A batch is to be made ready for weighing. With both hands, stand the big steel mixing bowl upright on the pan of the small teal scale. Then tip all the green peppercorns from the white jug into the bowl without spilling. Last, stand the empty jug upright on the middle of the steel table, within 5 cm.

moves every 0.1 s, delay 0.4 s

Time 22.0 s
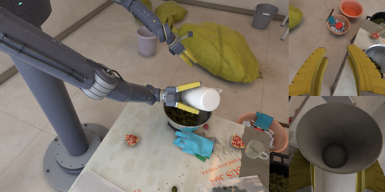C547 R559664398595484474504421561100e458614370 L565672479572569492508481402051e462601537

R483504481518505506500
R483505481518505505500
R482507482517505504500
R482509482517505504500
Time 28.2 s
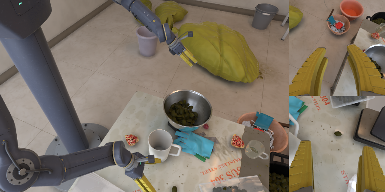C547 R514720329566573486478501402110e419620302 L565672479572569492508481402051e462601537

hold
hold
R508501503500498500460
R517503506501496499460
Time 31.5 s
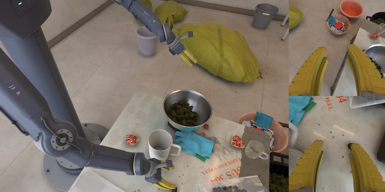C547 R527735337567574504497509400066e430627324 L565672479572569492508481402051e462601537

R490501480496510509500
R490504480496509508500
R492504483497508507500
R496502489
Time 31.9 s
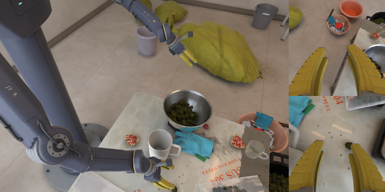C547 R525731333563578497488506401066e433622315 L565672479572569492508481402051e462601537

hold
R499501500
hold
R500499501500501500540
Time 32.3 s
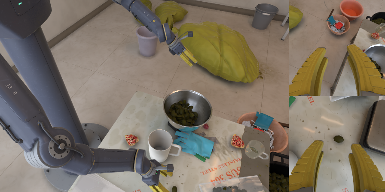C547 R522732326555583488477500403066e435620314 L565672479572569492508481402051e462601537

R503493501503504499540
R505488501507507497540
R506487500510510495540
R505488500512512494540
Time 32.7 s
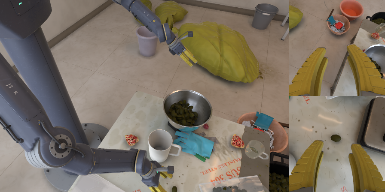C547 R522732326555583487477500403066e435620314 L565672479572569492508481402051e462601537

R506488501513513494535
R506489501513513494500
R505489501513513493500
R505489500512513493500
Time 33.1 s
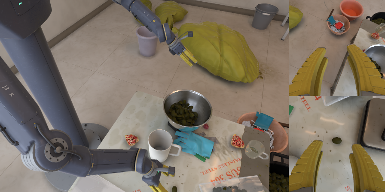C547 R524728326557581490466512407081e432620310 L565672479572569492508481402051e462601537

R506490500512513494500
R508491501513513494500
R509491501513513493500
R509492500513513493500
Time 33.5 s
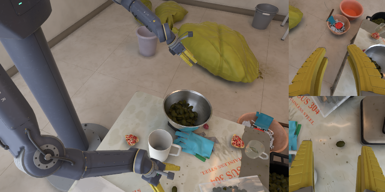C547 R526723327563578493452532419110e426622309 L565672479572569492508481402051e462601537

R510493499513514493500
R511495499513514493500
R511497499512513494500
R512498499512513494500
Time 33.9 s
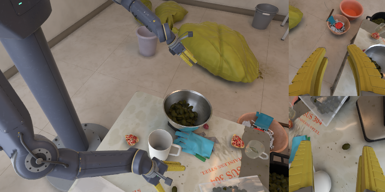C547 R529719327568573495441550437110e422625311 L565672479572569492508481402051e462601537

R513498499512513493500
R512499499513514493500
R512500498513514494500
R512500498512513494500
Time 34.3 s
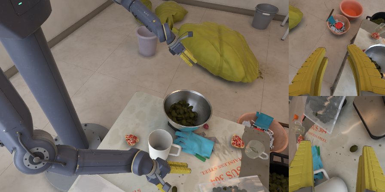C547 R534717326573568494436566460110e421629318 L565672479572569492508481402051e462601537

R512500498512513493500
R512500498512513493500
R514500497511512494500
R516500497509511496500
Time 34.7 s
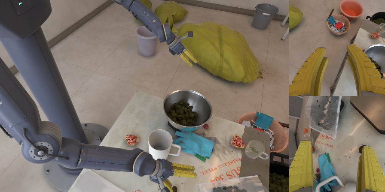C547 R540717326578561491438578489110e422632329 L565672479572569492508481402051e462601537

R513505497505507498500
R510510498
R506511498
R505508500500500500500
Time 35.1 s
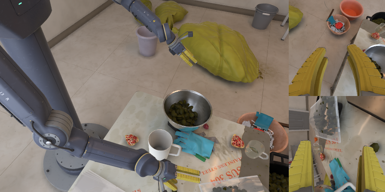C547 R546717324581557487445582512110e429632340 L565672479572569492508481402051e462601537

R503505498
R503503501e525482495
Re516488495
R501500501
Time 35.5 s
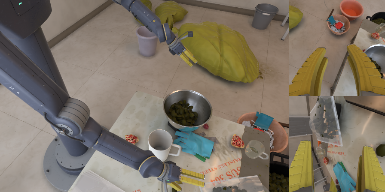C547 R549721324582556486446583514110e442626346 L565672479572569492508481402051e462601537

hold
hold
hold
hold
